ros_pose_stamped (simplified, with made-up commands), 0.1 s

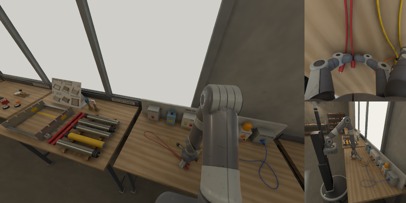R 443 5 4, 6 -4 -100, 82 -57 8, 3, tips 0 -20 157, 30 124 157, 0 7 160, -30 124 157. Base. Camera 23 175 899, 75 17 -64, 22 -98 0
pose: {position: {x: 0.4430, y: 0.0052, z: 0.0045}, orientation: {x: 0.886, y: 0.462, z: 0.019, w: 0.033}}
gripper: {position: 0.0031}
thumb: {thumb_x: 0.0000, thumb_y: -0.0199, thumb_z: 0.1567}
index: {index_x: 0.0303, index_y: 0.1244, index_z: 0.1570}
middle: {middle_x: 0.0000, middle_y: 0.0065, middle_z: 0.1605}
ring: {ring_x: -0.0303, ring_y: 0.1244, ring_z: 0.1571}
base: {forward: 0.0000, left: 0.0000, turn_left: 0.000}

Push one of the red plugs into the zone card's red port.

pose: {position: {x: 0.4432, y: 0.0053, z: 0.0030}, orientation: {x: 0.886, y: 0.463, z: 0.020, w: 0.035}}
gripper: {position: 0.0000}
thumb: {thumb_x: 0.0000, thumb_y: -0.0108, thumb_z: 0.1538}
index: {index_x: 0.0303, index_y: 0.1174, index_z: 0.1630}
middle: {middle_x: 0.0000, middle_y: -0.0056, middle_z: 0.1529}
ring: {ring_x: -0.0303, ring_y: 0.1174, ring_z: 0.1631}
base: {forward: 0.0002, left: 0.0000, turn_left: 0.000}
